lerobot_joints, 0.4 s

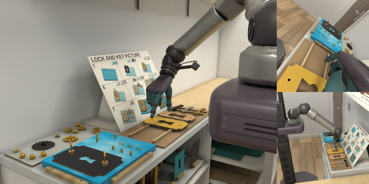R joints 68 68 41 79 -9 65 -121, 446 -246 66, 0 2 -100, 9 100 2, 69, tips 15 -10 123, 16 104 124, 6 43 74, -10 40 66, -21 39 60. Torso joints 790. Base. Camera 7 582 346, 53 -82 -22, -84 -55 0
{"j1.pos": 68.3, "j2.pos": 68.1, "j3.pos": 41.4, "j4.pos": 79.1, "j5.pos": -8.6, "j6.pos": 65.4, "j7.pos": -120.6, "grip.pos": 72, "thumb_x.pos": 14.7, "thumb_y.pos": -10.4, "thumb_z.pos": 123.2, "index_x.pos": 15.6, "index_y.pos": 104.1, "index_z.pos": 123.9, "middle_x.pos": 6.3, "middle_y.pos": 43.1, "middle_z.pos": 73.6, "ring_x.pos": -10.1, "ring_y.pos": 40.1, "ring_z.pos": 66.2, "little_x.pos": -21.1, "little_y.pos": 39.4, "little_z.pos": 59.8, "t1.pos": 790.3, "forward.pos": 0.0, "left.pos": 0.0, "turn_left.pos": 0.0}

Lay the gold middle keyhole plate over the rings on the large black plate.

{"j1.pos": 66.9, "j2.pos": 72.6, "j3.pos": 39.7, "j4.pos": 73.2, "j5.pos": -12.0, "j6.pos": 69.2, "j7.pos": -125.9, "grip.pos": 72, "thumb_x.pos": 14.7, "thumb_y.pos": -10.5, "thumb_z.pos": 123.2, "index_x.pos": 15.6, "index_y.pos": 104.1, "index_z.pos": 123.9, "middle_x.pos": 6.3, "middle_y.pos": 43.2, "middle_z.pos": 73.3, "ring_x.pos": -10.2, "ring_y.pos": 40.0, "ring_z.pos": 66.2, "little_x.pos": -20.8, "little_y.pos": 39.4, "little_z.pos": 60.0, "t1.pos": 790.3, "forward.pos": 0.0, "left.pos": 0.0, "turn_left.pos": 0.0}
